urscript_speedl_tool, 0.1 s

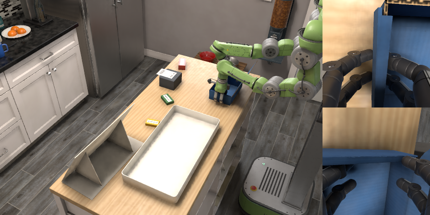R 452 1195 1713, 45 89 -8, 82 -45 -35, 66, tips 18 -38 147, 18 44 146, -18 39 146, -18 -39 146. L 358 1236 1554, 3 100 6, 49 -7 87, 4, tips 18 9 146, 18 -11 146, -18 -11 146, -18 9 146. Base. Camera 2133, 0 64 77, 100 1 0

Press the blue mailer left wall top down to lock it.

speedl(in_tool([-0.009, 0.046, -0.117, 0.00, 0.00, 0.00]), a=5) # right
rq_move(136) # right
set_thumb([0.000, 0.000, 0.000]) # right
set_index([0.000, 0.000, 0.000]) # right
set_middle([0.000, 0.000, 0.000]) # right
set_ring([0.000, 0.000, 0.000]) # right
speedl(in_tool([0.011, 0.003, -0.003, 0.00, 0.00, 0.00]), a=5) # left
rq_move(255) # left
set_thumb([0.000, 0.055, 0.020]) # left
set_index([0.000, -0.080, 0.030]) # left
set_middle([0.000, -0.080, 0.035]) # left
set_ring([0.000, 0.070, 0.025]) # left
set_base([0.000, 0.000, 0.00])
